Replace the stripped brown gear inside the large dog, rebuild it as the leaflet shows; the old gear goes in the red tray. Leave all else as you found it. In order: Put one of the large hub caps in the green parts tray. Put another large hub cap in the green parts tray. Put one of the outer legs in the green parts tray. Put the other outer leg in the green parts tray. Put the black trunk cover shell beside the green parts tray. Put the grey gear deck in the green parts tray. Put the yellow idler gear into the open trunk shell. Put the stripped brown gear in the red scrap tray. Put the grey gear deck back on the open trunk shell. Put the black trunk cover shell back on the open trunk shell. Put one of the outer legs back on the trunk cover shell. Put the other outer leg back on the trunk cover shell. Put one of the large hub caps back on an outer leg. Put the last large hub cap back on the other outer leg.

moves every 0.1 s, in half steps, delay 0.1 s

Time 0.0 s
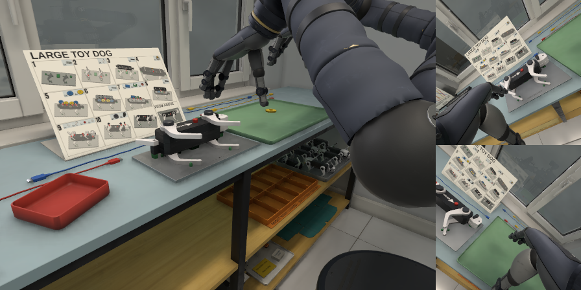C522 R556512460500600500421500561096t515488623i521606624m504606625r487607622l472604602e623470511 L515523385500600500579500439096t515512623i521394624m504394625r487393622l472396602e548519305

hold
R500494500 L500494500
R500480500e500482500 L500480500e500480500
R500466500e500464500 L500466500e500466500
R501460498e500458500 L502460501e502462501
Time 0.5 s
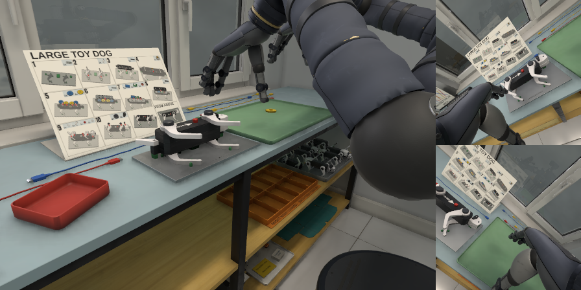C522 R556509460500600500421500561096t515488623i521606624m504606625r487607622l472604602e623468511 L514520385500600500579500439096t515512623i521394624m504394625r487393622l472396602e548517304

R503468500e500466500 L502468501e502468501
R500482500 L500482500
hold
hold
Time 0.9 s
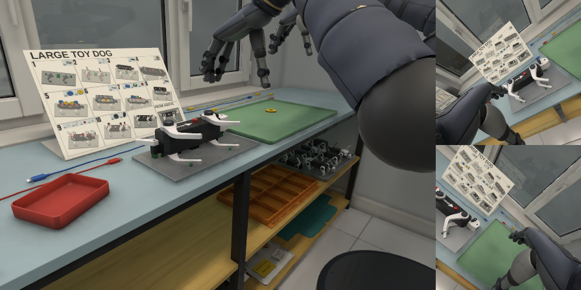C522 R556503460500600500421500561096t515488623i521606624m504606625r487607622l472604602e623461511 L515514385500600500579500439096t515512623i521394624m504394625r487393622l472396602e548510305

hold
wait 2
R501502498498500499500
R502508494494498498500
R505514485488498495500e500506503
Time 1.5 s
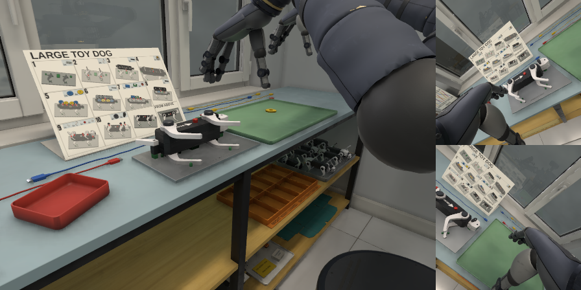C522 R556504460500600499421501561096t515488623i521606624m504606625r487607622l472604602e623461511 L515514385500600500579500439096t515512623i521394624m504394625r487393622l472396602e548510305

R508520478482498490500e499510504
R512526471476496488500e500512506
R513532464471496485500e502516507
R517532456465496483500e502518507
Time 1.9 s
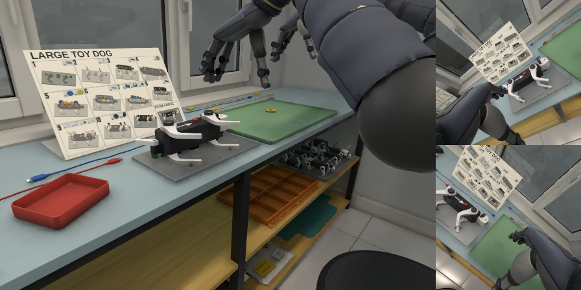C522 R558508455507599487420513558096t515488623i521606624m504606625r487607622l472604602e623464512 L515514385500600500579500439096t515512623i521394624m504394625r487393622l472396602e548510305

R520530446459496480500e501526508
R524524439452498480500e502530510
R525518434447500478500e502532510
R523508430441504476500e502534510
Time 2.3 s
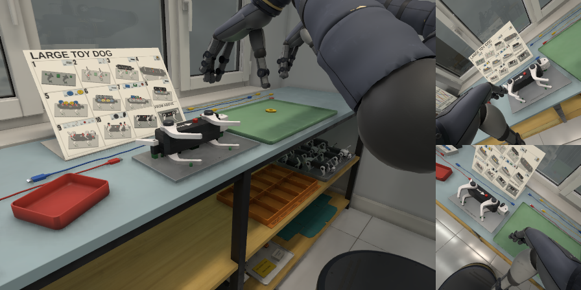C522 R563514443522589459423541548096t515488623i521606624m504606625r487607622l472604602e623469513 L515514385500600500579500439096t515512623i521394624m504394625r487393622l472396602e548510305

R521498426437508475500e505540512
R516484426431510473500e503538508
R509470431427514472500e506540508
R498456441425522470500e509544511
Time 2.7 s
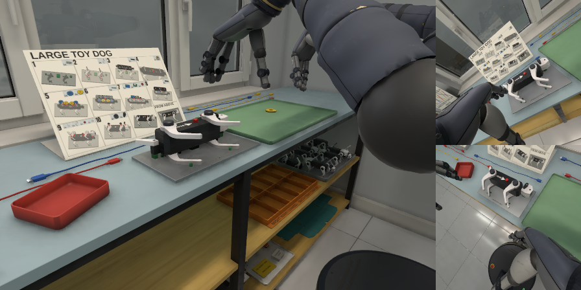C522 R568512425533555424436573525096t515488623i521606624m504606625r487607622l472604602e624476515 L515514385500600500579500439096t515512623i521394624m504394625r487393622l472396602e548510305

R486444451424528466500e511550509
R469434468421532463500e511546509
R451432490420540461500e512546508
R433432514423546455500e516546509
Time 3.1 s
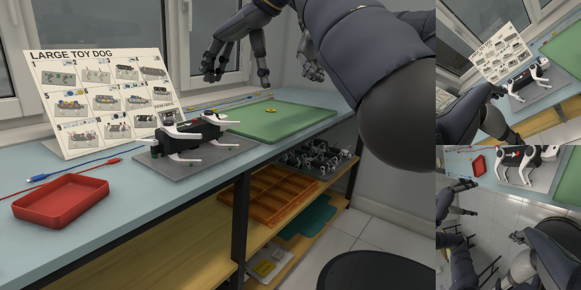C522 R565499414523497403458590488096t515488623i521606624m504606625r487607622l472604602e625486517 L515514385500600500579500439096t515512623i521394624m504394625r487393622l472396602e548510305

R417436542421552448500e519546508
R403444570422560441500e525536511
R394460599423564434500e528528513
R395476626421566427500e529518515
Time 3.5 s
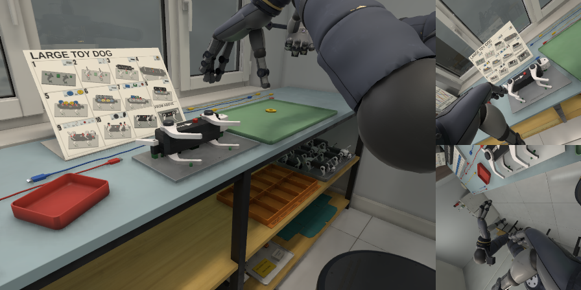C522 R545483422474445421480583448096t515488623i521606624m504606625r487607622l472604602e629494519 L515514385500600500579500439096t515512623i521394624m504394625r487393622l472396602e548510305

R401494649417566421500e531508516
R419508659414564419500
R443524662413562420500
R469534656411560426500
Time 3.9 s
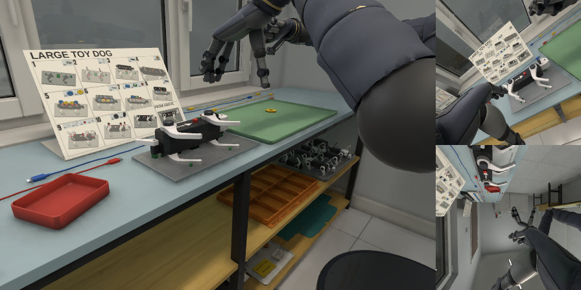C522 R522481454415449484487549414096t515488623i521606624m504606625r487607622l472604602e635496522 L515514385500600500579500439096t515512623i521394624m504394625r487393622l472396602e548510305

R493540644411560432500
R511546628412558437500e534482516
R530548613415556443500e532476515
R544550596420556449500e529480512
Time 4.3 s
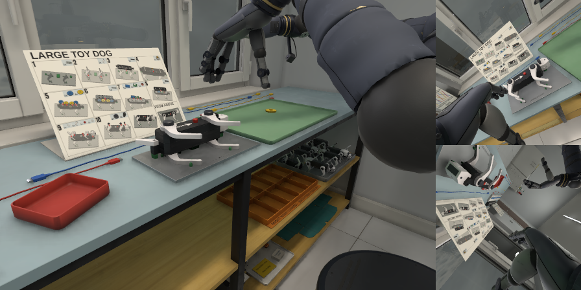C522 R518492488409508540460502408096t515488623i521606624m504606625r487607622l472604602e642493526 L515514385500600500579500439096t515512623i521394624m504394625r487393622l472396602e548510305

R555548577424556453500e526486509
R560548559431552457500e526484509
R563544546437550459500e525484508
R565538535443548465500e523490507
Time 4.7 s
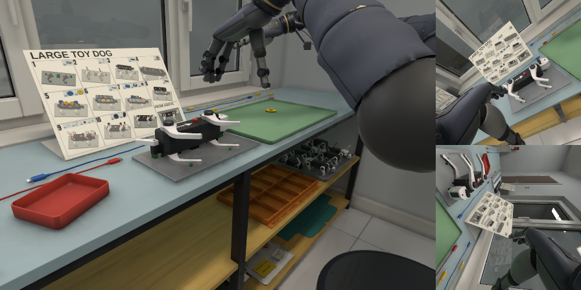C522 R530505506442564550424478439096t515488623i521606624m504606625r487607622l472604602e648489528 L515514385500600500579500439096t515512623i521394624m504394625r487393622l472396602e548510305

R564532523451544468500e517490504
R561528518458538469500e519490506
R555520510462534473500
R549516505470530477500
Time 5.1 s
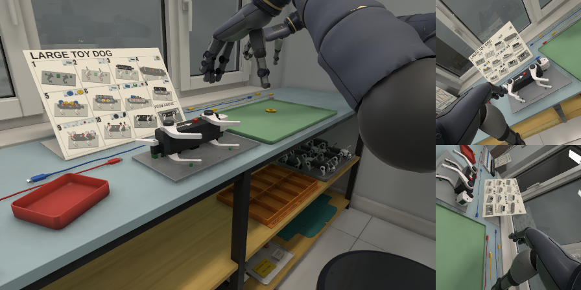C522 R545514511476591534404484475096t515488623i521606624m504606625r487607622l472604602e653487530 L515514385500600500579500439096t515512623i521394624m504394625r487393622l472396602e548510305

R541510504476526479500
R534508500480520483500
R526506501486514488500
R516504500491510492500
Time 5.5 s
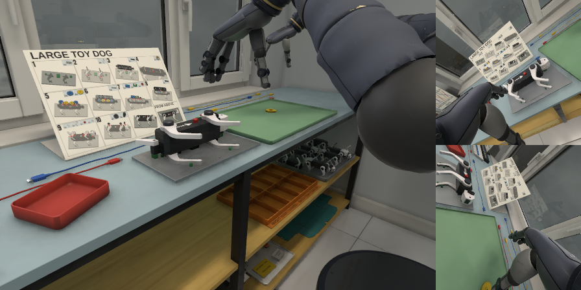C522 R555517511496598518400497497096t515488623i521606624m504606625r487607622l472604602e655486530 L515514385500600500579500439096t515512623i521394624m504394625r487393622l472396602e548510305

R507500501
R503500500
hold
hold
